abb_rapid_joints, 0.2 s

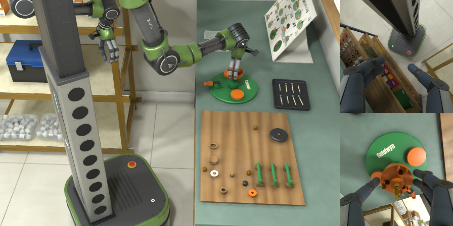R joints -5 10 81 27 -61 135, 576 -135 951, -1 0 -100, -73 -68 1, 70, tips 0 -44 145, 12 43 146, -12 43 146. L joints -6 -48 128 -15 -95 -74, 116 189 961, -9 -39 -92, -24 90 -36, 49, tips 0 34 146, 12 -32 146, -12 -33 147. Torso joints 825. Base. Camera -351 -1330 2118, 33 64 -69, 89 -46 -1
T_ROB_R: MoveAbsJ [-4.7,10.3,81.1,27.2,-61.4,134.9], vmax, fine, tool0;
T_ROB_R: g_MoveTo 70.4;
T_ROB_R: Set_thumb [0.0,-44.3,145.2];
T_ROB_R: Set_index [11.5,43.3,146.5];
T_ROB_R: Set_middle [-11.5,43.2,146.3];
T_ROB_L: MoveAbsJ [-6.4,-48.5,128.0,-14.7,-94.8,-73.5], vmax, fine, tool0;
T_ROB_L: g_MoveTo 49.2;
T_ROB_L: Set_thumb [0.0,33.7,145.6];
T_ROB_L: Set_index [11.5,-32.4,146.2];
T_ROB_L: Set_middle [-11.5,-32.9,146.7];
Set_torso [825.2];
Set_base [0.0,0.0,0.0];

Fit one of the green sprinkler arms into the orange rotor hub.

T_ROB_R: MoveAbsJ [-4.3,9.8,86.4,25.9,-65.6,137.7], vmax, fine, tool0;
T_ROB_R: g_MoveTo 70.2;
T_ROB_R: Set_thumb [0.0,-44.2,145.3];
T_ROB_R: Set_index [11.5,43.7,146.5];
T_ROB_R: Set_middle [-11.5,42.9,146.3];
T_ROB_L: g_MoveTo 49.8;
T_ROB_L: Set_thumb [0.0,34.0,145.6];
T_ROB_L: Set_index [11.5,-32.7,146.2];
T_ROB_L: Set_middle [-11.5,-33.5,146.7];
Set_base [0.1,0.1,0.0];
